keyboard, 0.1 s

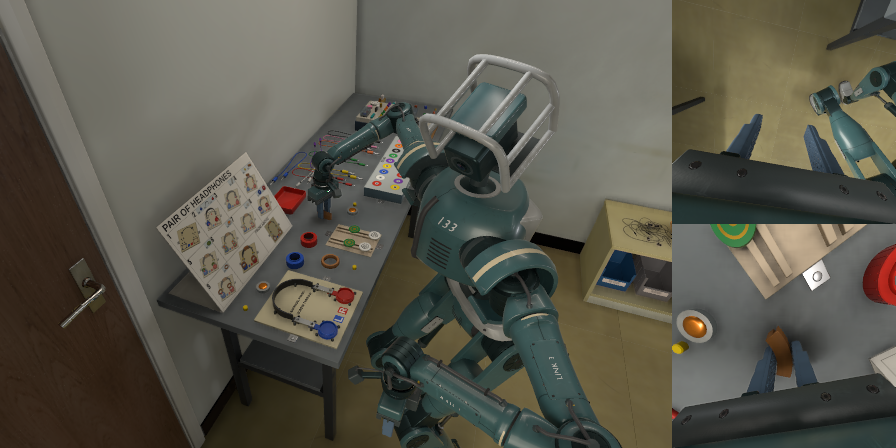R -47 929 1226, -1 100 0, -68 -1 -73, 22. L 116 883 455, -1 100 0, 39 0 92, 57. Base. Camera 950, 0 62 78, 100 0 0

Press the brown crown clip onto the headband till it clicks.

R> x14
